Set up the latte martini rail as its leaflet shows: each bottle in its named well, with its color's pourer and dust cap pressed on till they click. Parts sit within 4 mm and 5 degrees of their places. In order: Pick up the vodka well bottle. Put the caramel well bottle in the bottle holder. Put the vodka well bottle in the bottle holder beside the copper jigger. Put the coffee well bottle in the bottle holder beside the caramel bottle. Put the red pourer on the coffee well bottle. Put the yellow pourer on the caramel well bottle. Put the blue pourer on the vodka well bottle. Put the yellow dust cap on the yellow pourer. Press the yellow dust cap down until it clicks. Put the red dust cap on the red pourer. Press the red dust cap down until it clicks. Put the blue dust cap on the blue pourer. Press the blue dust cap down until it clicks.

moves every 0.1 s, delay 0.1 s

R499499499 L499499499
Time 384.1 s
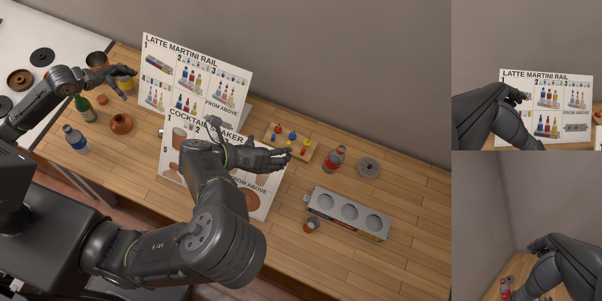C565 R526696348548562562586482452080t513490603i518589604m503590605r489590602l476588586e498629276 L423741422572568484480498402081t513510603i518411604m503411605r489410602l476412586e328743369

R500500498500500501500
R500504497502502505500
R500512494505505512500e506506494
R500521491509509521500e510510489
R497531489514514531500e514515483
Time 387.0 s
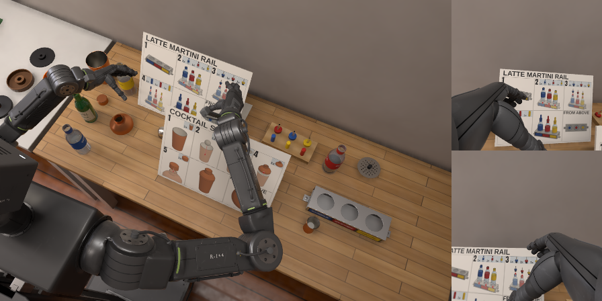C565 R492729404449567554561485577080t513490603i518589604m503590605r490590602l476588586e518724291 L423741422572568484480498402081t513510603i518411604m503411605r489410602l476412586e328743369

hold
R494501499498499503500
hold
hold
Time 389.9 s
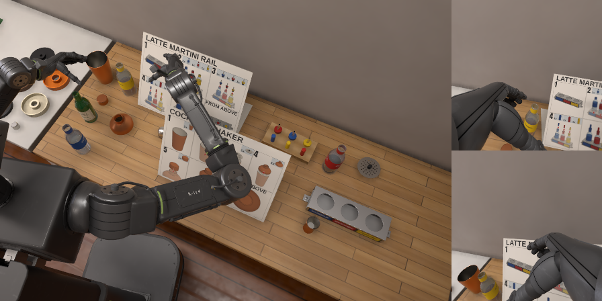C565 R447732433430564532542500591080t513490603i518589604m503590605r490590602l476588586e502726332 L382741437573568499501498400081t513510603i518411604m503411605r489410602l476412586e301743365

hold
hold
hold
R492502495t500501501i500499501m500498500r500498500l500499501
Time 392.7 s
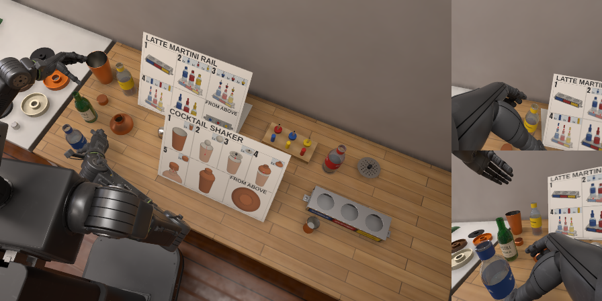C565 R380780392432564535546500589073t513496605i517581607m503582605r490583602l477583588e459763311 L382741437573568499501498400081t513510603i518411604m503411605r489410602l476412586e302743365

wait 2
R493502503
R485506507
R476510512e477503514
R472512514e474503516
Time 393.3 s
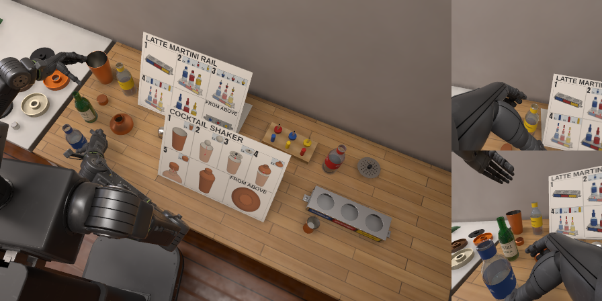C565 R378780392432564535546500589073t513496605i517581607m503582605r490583602l477583588e457764311 L382741437573568499501498400081t513510603i518411604m503411605r489410602l476412586e302743365

R472512514e473502516
R474511513e475502513
R478510511e477501511
R481509509e480500510
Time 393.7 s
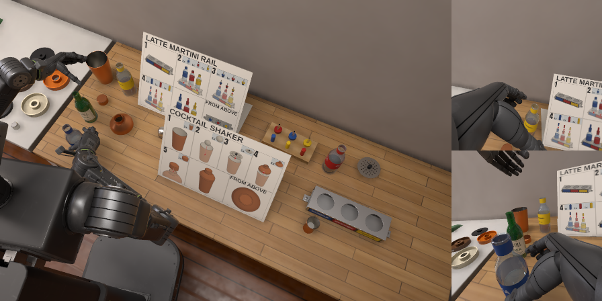C565 R370785397432564535546500589073t513496605i517581607m503582605r490583602l477583588e449765316 L382741437573568499501498400081t513510603i518411604m503411605r489410602l476412586e302743365

R487506506e486500507
R493503503e493499504
Re497500502
hold
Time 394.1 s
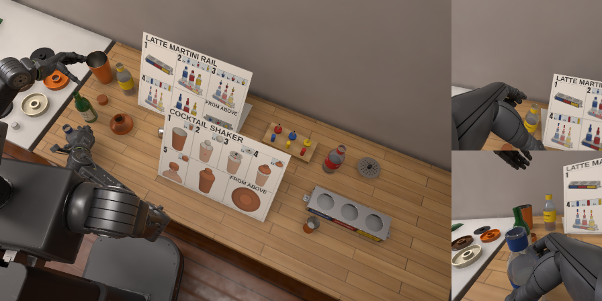C565 R364787400432564535546500589073t513496605i517581607m503582605r490583602l477583588e444765318 L382741437573568499501498400081t513510603i518411604m503411605r489410602l476412586e302743365

hold
Rt500504500i500501499m500495500r500495500l500485504
Ri500501499
Ri501502499m500495500r500495500
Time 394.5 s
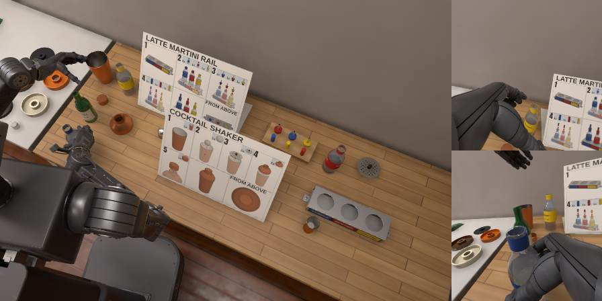C565 R364787400432565535546500589069t513498605i517580607m503580605r490580602l476575591e444765318 L382741437573568499501498400081t513510603i518411604m503411605r489410602l476412586e302743365

Rt500503499i501503498m500495500r500495500l500494500
Rt500503500i501508498m500495500r500495500l500496500
Rt500504500i500508498m500495500r500495500l500496500
Rt500505500m500495500r500495500l500495500
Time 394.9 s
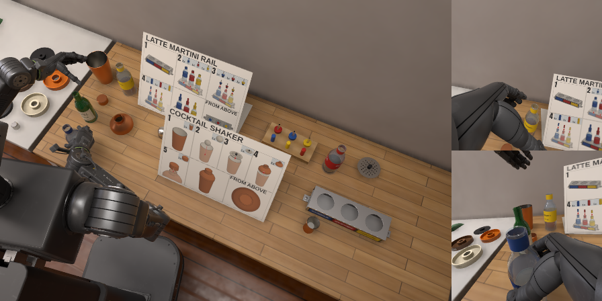C565 R364787400432565535546500589063t513502605i518583606m504574605r490574602l477566592e444765318 L382741437573568499501498400081t513510603i518411604m503411605r489410602l476412586e302743365

Rm499500500r500495500l500495500
Rt500504500m500501500r500495500l500495500
Rt500505500m500501500r500495500l500495500
Rr500501500l500495500
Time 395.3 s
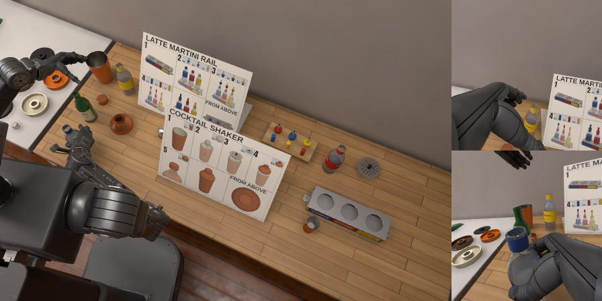C565 R364787400432565535546500589061t513507605i518587605m503574605r490570602l477560592e444765318 L382741437573568499501498400081t513510603i518411604m503411605r489410602l476412586e301743365

Rt500501500r500505500l500502501
Rt500512499i500493502m500496500l500519499
Rt501524496i500487503m500493499
Rt502531493i499483503m500490499r500500499
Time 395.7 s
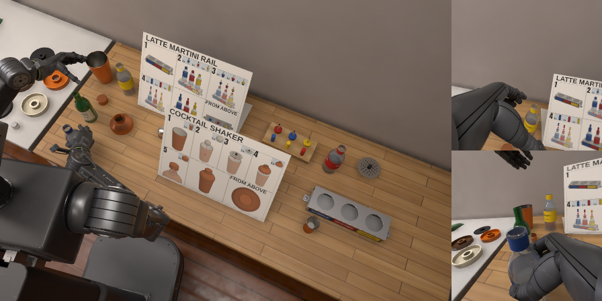C565 R364787400432565535546500589056t513511604i518584606m503574605r490574602l476568593e444765318 L382741437573568499501498400081t513510603i518411604m503411605r489410602l476412586e301743365

Rt501527494m500488498r500497500
Rt501528492i500487500m500483497r500496500l501498501
Rr500495500
Ri500491500
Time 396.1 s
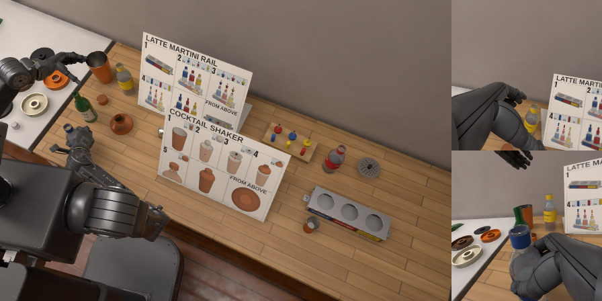C565 R364787400432565535546500589048t514514605i517575607m503574605r489573602l477576591e444765318 L382741437573568499501498400081t513510603i518411604m503411605r489410602l476412586e302743365

Rt501529491i500494500
hold
hold
hold
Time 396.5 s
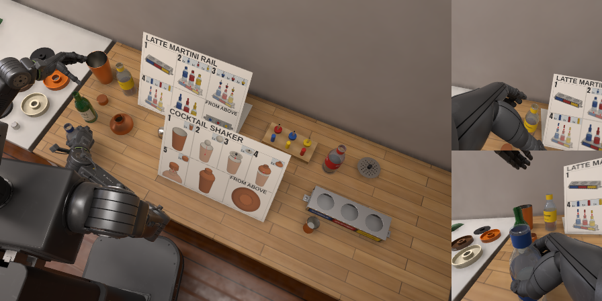C565 R364787400432565535546500589047t514514604i517575607m503575605r489573602l477574592e444765318 L382741437573568499501498400081t513510603i518411604m503411605r489410602l476412586e302743365

Rt499528492i500493501m501483497r501495500
hold
hold
R502491499
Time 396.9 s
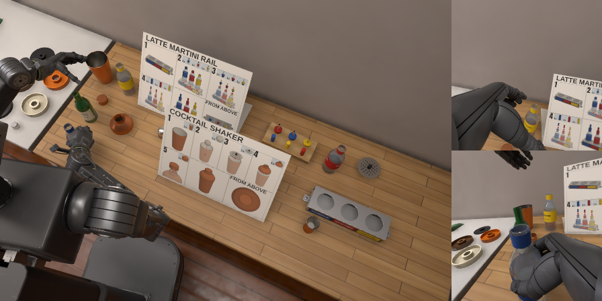C565 R364787400432565535546500589048t514514604i517575607m503575605r490573602l477574592e444765318 L382741437573568499501498400081t513510603i518411604m503411605r489410602l476412586e302743365

R502482499
R504470500
R508463501e507497509
R520460505e517496512
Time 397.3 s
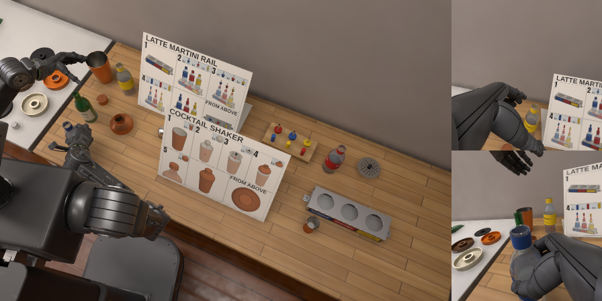C565 R365782400432565535546500589048t513514604i517575607m503575605r490573602l477574592e444765318 L382741437574568499501498400081t513510603i518411604m503411605r489410602l476412586e302743365

R533461510e527494515
R546462515e536491516
R554462518e543488516
R559462520501499500500e547484516
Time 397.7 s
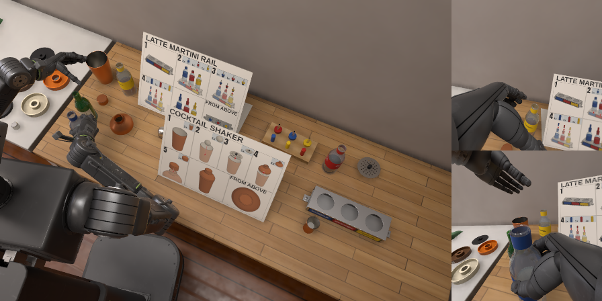C565 R375770404432565535546500589048t513514604i517575607m503575605r490573602l477574592e451763322 L382741437574568499501498400081t513510603i518411604m503411605r489410602l476412586e302743365

R560462520e549481516
R561462520
R561462520500499500500 L501499499500499500500t500498501i500502501m500503500r500503500l500502501
R561462520 L507499504500496500500t500496501i500505501m500505500r500505500l500503502
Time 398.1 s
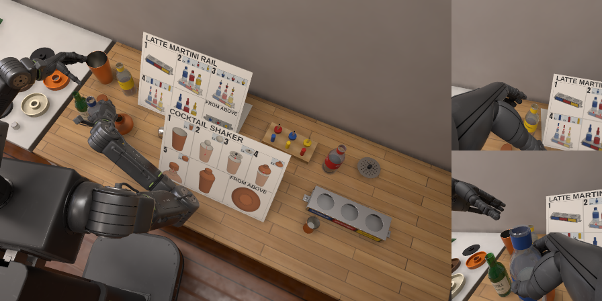C565 R393759410432564535545500589048t513514604i517575607m503575605r490573602l477574592e465758327 L382741437573568499501498400081t513510603i518411604m503411605r489410602l476412586e301743365

R561461520500499500500 L513500510501491499500t500496501m500505500r500505500
R561461521e546467509 L523507514501485499500t500495500i500504500m500504500r500504500
R561461521501499500500e545464507 L530518515502480498500t500491502i500503501m500502500l500502501
R561462520e543463505 L534534510502477498500t500498500i500501500m500502500
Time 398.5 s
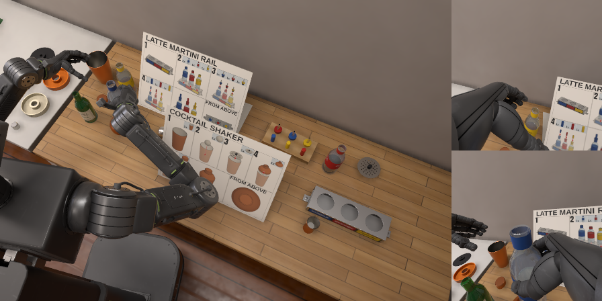C565 R412748417431565534544500590048t513514604i517575607m503575605r490573602l477574592e480749331 L386742441574567507511498401075t513505604i518417605m503416605r490416602l476415587e306744366

R561462520501499500500 L534548503503476498500
R561462520 L532555498503475498500
R560462520 L528557496503475497500e549528468
R557463518 L521552497503474497500e541520474
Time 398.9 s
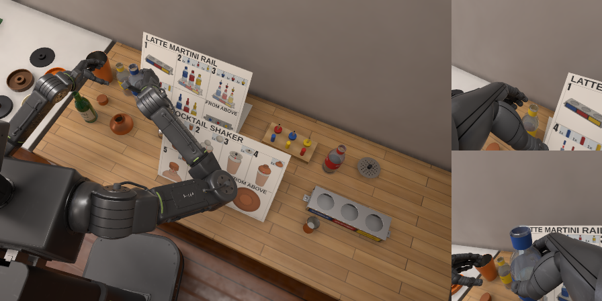C565 R431736425431564533543500590048t513514604i517575607m503575605r490573602l477574592e492738332 L396756444571565527536500407073t513503605i518418605m503418605r490417602l476417588e321754361

R551467517 L514545498503474498500e534513481
R541473513 L507538500503474498500e529508488
R530479510500500500500 L502531501503474498500e526504494
R518486505 L497526503503474497500e523501498
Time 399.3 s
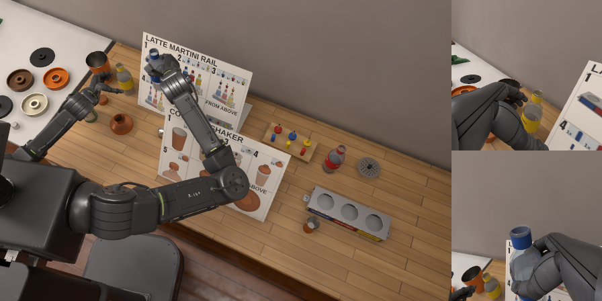C565 R446727430431564533543500590048t513514604i517575607m503575605r490573602l477574592e500729333 L401770445562563547560501420073t513504604i518417605m503418605r490417602l476417588e332759354

L493521504503474497500e524500499
R502496500 L490517505502474497500
L488514505502475498500
L488511505502477498500
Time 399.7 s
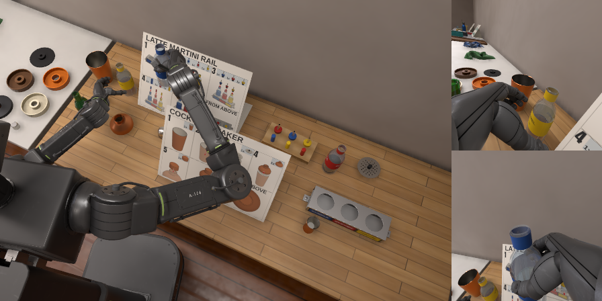C565 R450725432431564533543500590048t513514604i517575607m503575605r490573602l477574592e501726333 L399777447549559564579500439073t513504604i518417605m503418605r490417602l476417588e339760353

L488509504502480498500
hold
L494502501501492500500
L497500500
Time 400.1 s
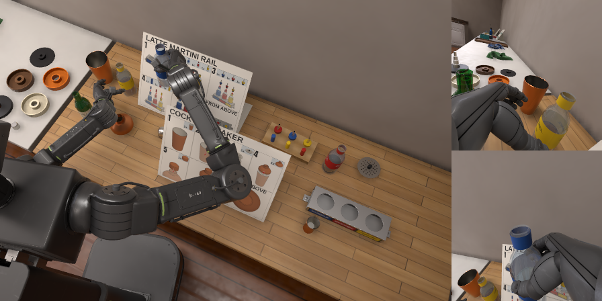C565 R450725432431564533543500590048t513514604i517575607m503575605r490573602l477574592e501726333 L395780449536557574590500456073t513504604i518417605m503418605r490417602l476417588e347759353

hold
R499498499500499500500 L499500499500500500500
hold
L499499499
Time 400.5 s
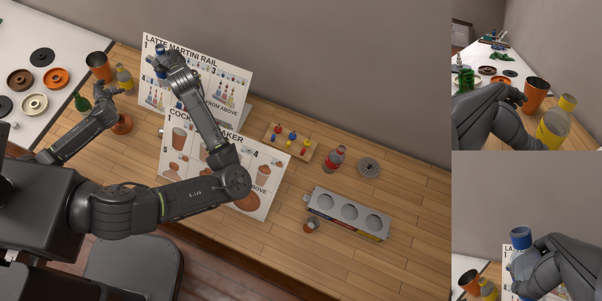C565 R450725432431564533543500590048t513514604i517575607m503575605r490573602l477574592e501726333 L395780449534557574591501458073t513504604i518417605m503418605r490417602l476417588e348759353

hold
L499500500
L502503506
L505507514e506490518
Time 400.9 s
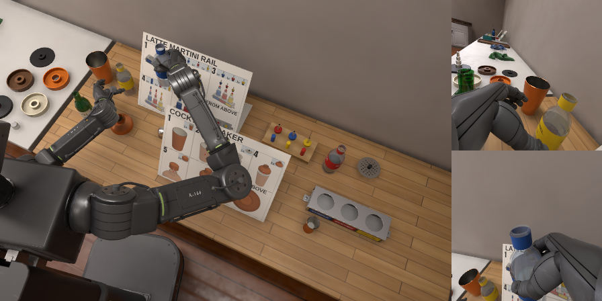C565 R450725432430564532542500591048t513514604i517575607m503575605r490573602l477574592e501726333 L395780449534557574591500458073t513504604i518417605m503418605r490417602l476417588e348759353

L509510522500500499500e509484528
L512512528e512478534
L512512528e514476534
L511511525e515476532
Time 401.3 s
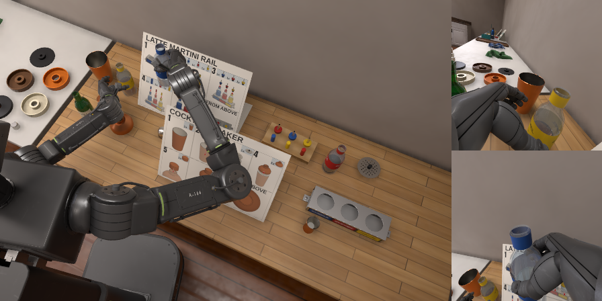C565 R450725432430564532542500591048t513514604i517575607m503575605r490573602l477574592e501726333 L398783456535557574591500458073t513504604i518417605m503418605r490417602l476417588e350755359

L509509522e515476529
L507508519e515477525
L504505513499500500500
hold
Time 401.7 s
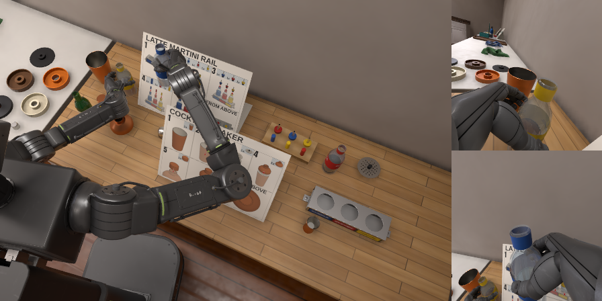C565 R450725432430564532542500591048t513514604i517575607m503575605r490573602l477574592e501726333 L401787463535557575591500458073t513504604i518417605m503418605r490417602l476417588e354748369

hold
hold
Rt500528492i500494500m502483498r500496500
Lt500497500i500503500m500503500r500503500
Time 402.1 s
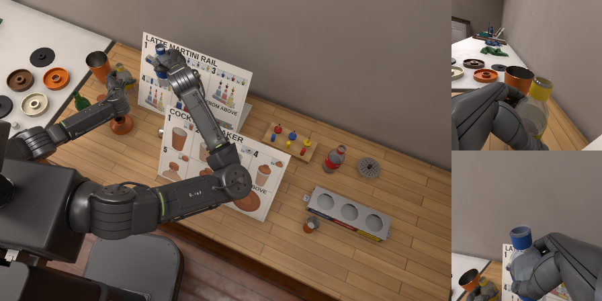C565 R450725432430564532542500591048t513514604i517575607m503575605r490573602l477574592e501726333 L402787465535558574591500458073t513504604i518417605m503418605r490417602l476417588e356746371

Lt500495500i500505500m500505500r500505500l500501501
Lt500495500i500505500m500505500r500505500
Lt500495500i500505500m500505500r500505500l500502501
Lt500495500i500505500m500505500r500505500l500504502
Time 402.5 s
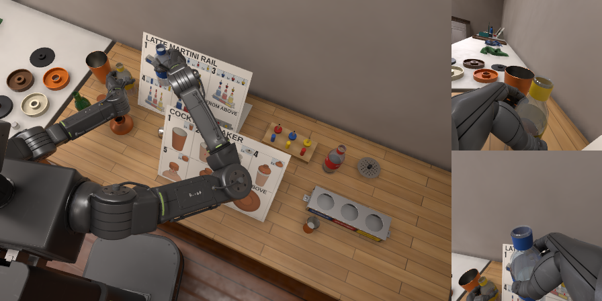C565 R450725432430564532542500591048t512514604i518574607m504575606r489574602l477574592e501726333 L402787465535558574591500458064t513499605i518423605m503422605r490421602l476418589e356746371

Lt500495500i500505500m500505500r500505500l500505502
Lt500495500i500505500m500505500r500505500
Lt500495500i500505500m500505500r500505500l500504501
Lt500496500i500505500m500505500r500505500l500506501
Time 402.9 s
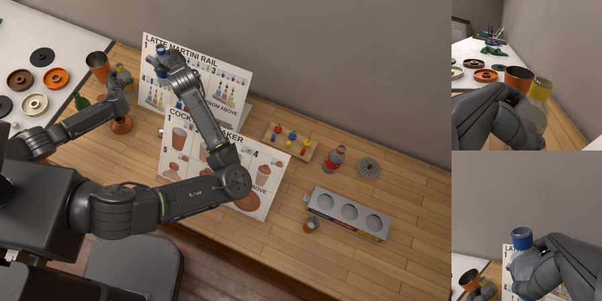C565 R450725432430564532542500591048t512514604i518574607m504575606r489574602l477574592e501726333 L402787465535558574591500458053t513494604i518428605m504428605r490428602l477423591e356746371

Lt500495500i500502500m500501500r500505500l500508501
Lt500482498i500508499m500504499
Lt502470495i500514499m500507499r500503500
Lt502467493i499516498m500509498r500504500
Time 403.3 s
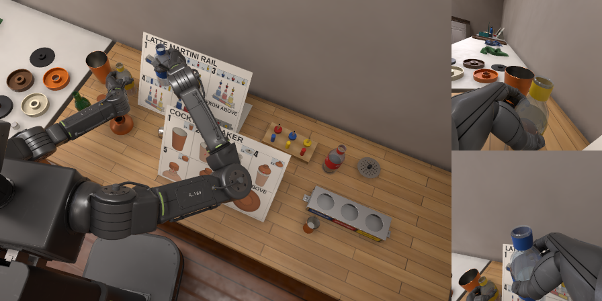C565 R450725432430564532542500591048t512514604i518574607m504575606r489574602l477574592e501726333 L402787465535558574591500458050t513492604i518430605m504429605r490431602l477431592e356746371

Lt502467492i499518497m500511498l500502500
Ll500503500
Rt502528492 Lr501505499
hold
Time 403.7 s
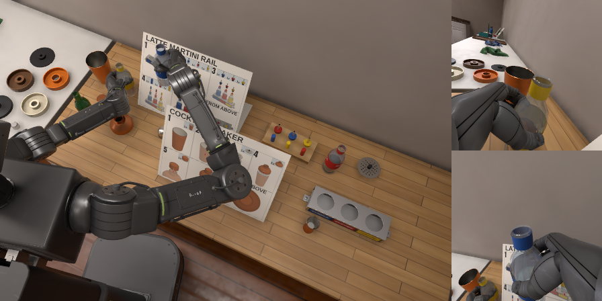C565 R450725432430564532542500591048t512514604i518574607m504575606r489574602l477574592e501726333 L402787465535558574591500458048t513491605i518430605m503429605r489431602l477434592e356746371

hold
hold
hold
hold
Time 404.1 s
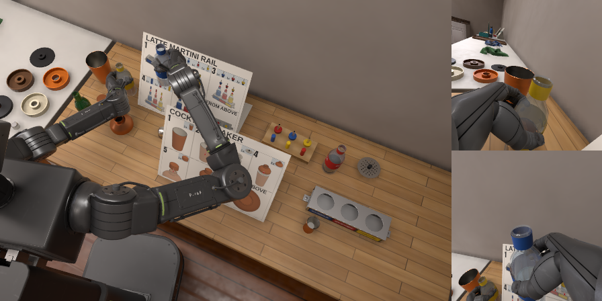C565 R450725432430564532542500591048t512514604i518575607m504575606r489574602l477574592e501726333 L402787465535558574591500458048t513491605i518430605m503429605r490431602l477434592e356746371

L497498498
hold
hold
hold
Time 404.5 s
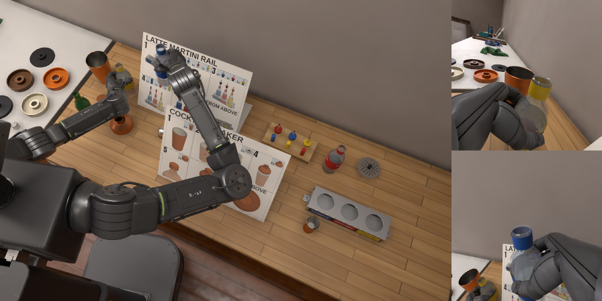C565 R450725432430564532542500591048t512514604i518575607m504575606r489574602l477574592e501726333 L401787464535558574591500458048t514491605i518430605m503429605r490431602l477434592e355746371

hold
L499489498e496498504
L499480498e493498505
L499468499
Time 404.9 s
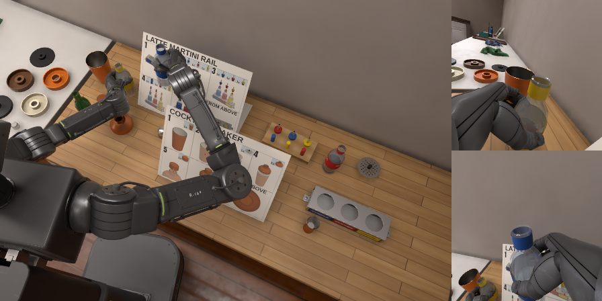C565 R450725432430564532542500591048t512514604i518575607m504575606r489574602l477574592e501726333 L401786464535558574591500458048t513491605i517431605m503429605r490431602l477434592e355746371

L497462498500501500500
L492458495501506500500
L486456491501512500500
Rt503528492m500482497 L477452487501518500500e443507500
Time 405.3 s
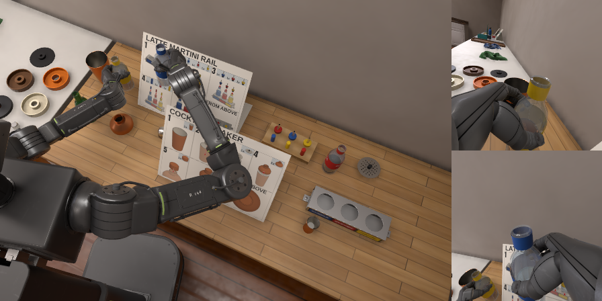C565 R450725432430564532542500591048t512514604i518575607m504575606r489574602l477574592e501726333 L401775464537558573589500455048t513491605i517431605m503429605r490431602l477434592e350746372

L470446483501522499500e432503500
L466442479500525500500e427497501
L465439477501526500500e427490501
L465438477501527500500e429482502
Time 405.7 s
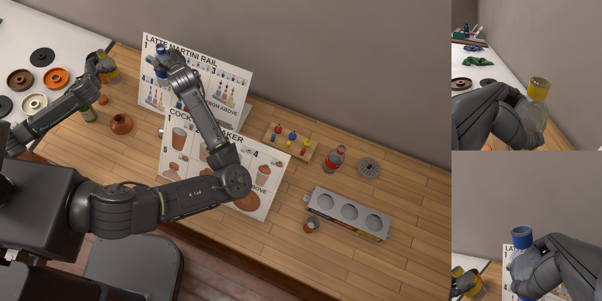C565 R450725432430564532542500591048t514514604i517575607m503575606r489573602l477574592e501726333 L393760459552558563577499437048t513491605i517431605m503429605r490431602l477434592e331748371

L465438477501527500500t501468492e430474502
L465438477501526500500e432467502
L465439477501526500500
L467446478501525500500
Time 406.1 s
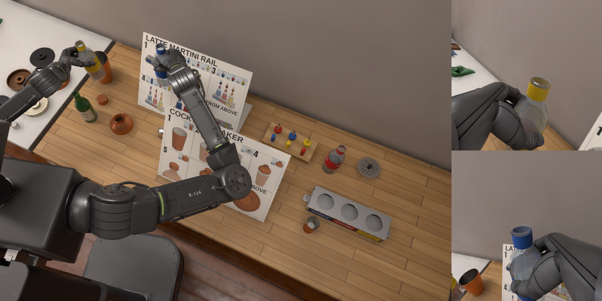C565 R450725432430564532542500591048t514514604i517575607m503575606r489573602l477574592e501726333 L383741451567558547557500418048t513491605i517431605m503429605r490431602l477434592e309742371

L469457480500523500500
Rt500528492m501483497 L477478485500517500500
L486497490
L493506495
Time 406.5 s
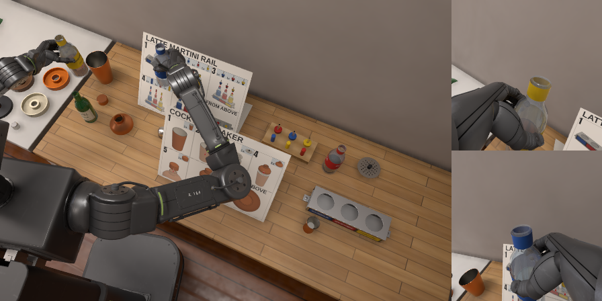C565 R450725432430564532542500591048t514514604i517575607m503575606r489573602l477574592e501726333 L374730445576558530537500407048t512491605i517431605m503429605r490431602l477434592e292731369

hold
hold
hold
hold
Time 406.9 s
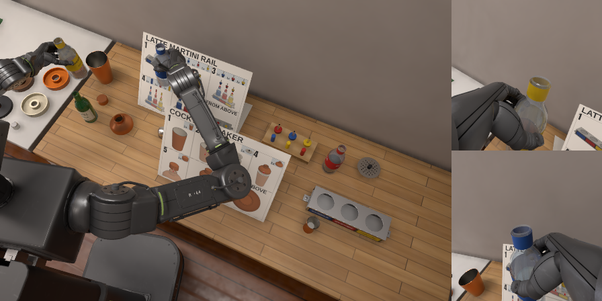C565 R450725432430564532542500591048t513514604i517575607m503575606r489573602l477574592e501726333 L374732445577558529535500406048t512491605i517431605m503429605r490431602l477434592e290731367

B500499499
B500492495
B500479487
B499464478
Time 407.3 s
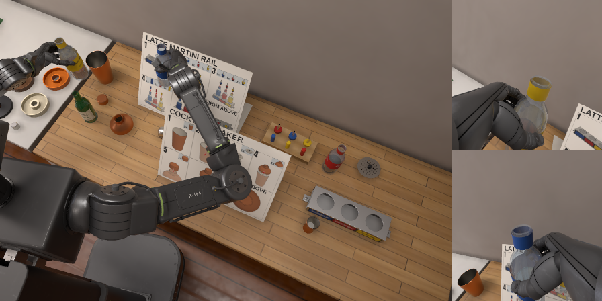C565 R451724431431565533543500590048t513514604i517575607m503575606r489573602l477574592e503726332 L375732445577557528534500406048t512491605i517431605m503429605r490431602l477434592e291731367

B498452470
B498444465
B498442464
B498445466
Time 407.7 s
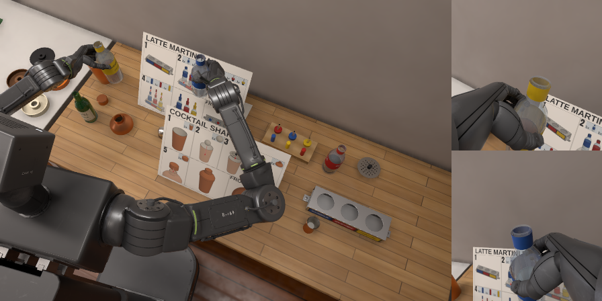C565 R484725420434564539551500586048t513514604i517575607m503575606r489573602l477574592e523726318 L410732440579558521526500403048t512491605i517431605m503429605r490431602l477434592e315731371

B498453471
B499465478
L494499500 B500480488
B500490494
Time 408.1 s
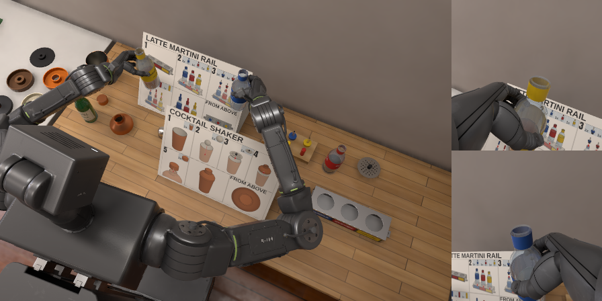C565 R511725408437564544557500582048t513514604i517575607m503575606r489573602l477574592e543726303 L438731433580558515519500402048t512491605i517431605m503429605r490431602l477434592e340730372

B502486491
Rt499528492 B504473483
B506458474
B507448468
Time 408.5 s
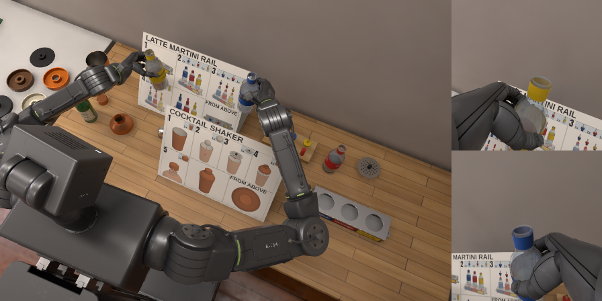C565 R519724405439565545560500580048t513514604i517574607m503575606r489573602l477574592e550726298 L447732433581557512515499401048t512491605i517431605m503429605r490431602l477434592e349731373

B508443464
B508443465
B507449468
B506459474
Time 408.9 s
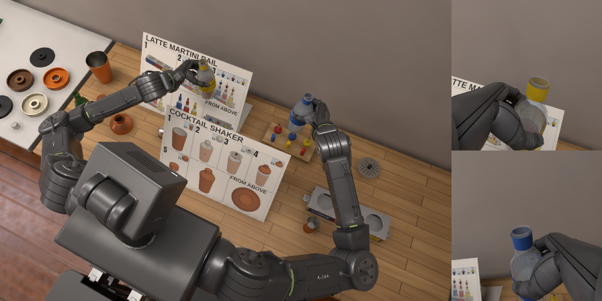C565 R557725388443564552567501574048t512514604i517574607m503575606r489574602l477574592e573726280 L488732423581558504505500400048t512491605i517431605m503429605r490431602l477434592e380731375

R493497500t502528492r501495500 L493499500500501499500 B504472482
B502486491
B503490493
B507481487
